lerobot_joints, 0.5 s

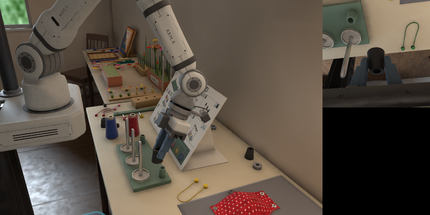R joints 38 41 110 -20 51 -22, 360 -311 154, -43 -1 -90, 0 -100 1, 27. Torso joints 590. Base. Camera 156 -894 576, 31 86 -41, 94 -34 1
{"j1.pos": 38.0, "j2.pos": 40.5, "j3.pos": 110.2, "j4.pos": -20.2, "j5.pos": 51.4, "j6.pos": -22.1, "grip.pos": 25, "t1.pos": 590.2, "forward.pos": 0.0, "left.pos": 0.0, "turn_left.pos": 0.0}

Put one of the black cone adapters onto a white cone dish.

{"j1.pos": 33.0, "j2.pos": 29.9, "j3.pos": 122.1, "j4.pos": -17.7, "j5.pos": 51.3, "j6.pos": -18.8, "grip.pos": 18, "t1.pos": 590.1, "forward.pos": 0.1, "left.pos": 0.0, "turn_left.pos": 0.0}
